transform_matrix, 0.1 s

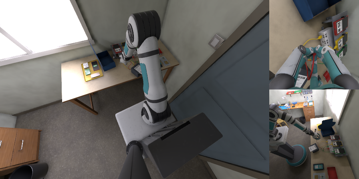R 692 -57 994, 61 -6 -79, 16 -97 19, 5, tips 0 -9 145, 9 -3 145, 7 9 147, -6 9 145, -11 -4 146. Base. Camera 0 158 1696, 41 -21 -89, -44 -90 0
matrix: 0.776 0.164 0.609 0.692 0.247 -0.967 -0.055 -0.057 0.580 0.194 -0.791 0.994; gripper: 0.005; thumb: 0.000 -0.009 0.145; index: 0.009 -0.003 0.145; middle: 0.007 0.009 0.147; ring: -0.006 0.009 0.145; little: -0.011 -0.004 0.146
base: 0.000 0.000 0.000

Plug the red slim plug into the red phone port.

matrix: 0.728 -0.008 0.685 0.707 0.041 -0.998 -0.055 -0.059 0.684 0.068 -0.726 0.995; gripper: 0.029; thumb: 0.000 0.015 0.126; index: -0.025 0.008 0.113; middle: -0.016 -0.022 0.112; ring: 0.015 -0.020 0.114; little: 0.025 0.008 0.113
